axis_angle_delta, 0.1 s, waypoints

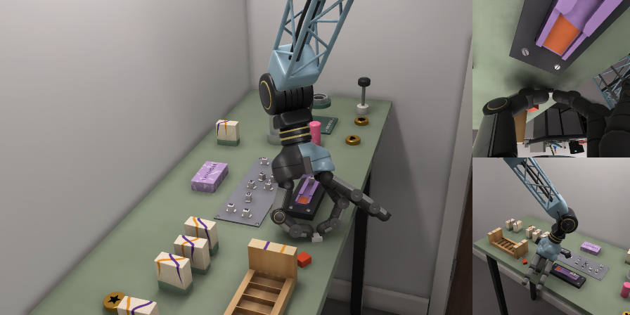R 554 -157 10, -21 41 -89, -96 -27 11, 5, tips 0 -16 158, 30 126 156, 0 12 160, -30 126 156. Camera 563 624 606, 15 -87 -48, -99 -13 -7

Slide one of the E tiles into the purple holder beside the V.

position: 0.0 0.0 0.7; gripper: 0.0; thumb: 0.0 0.5 -0.2; index: 0.0 0.0 0.0; middle: 0.0 -0.7 -0.3; ring: 0.0 0.1 0.0
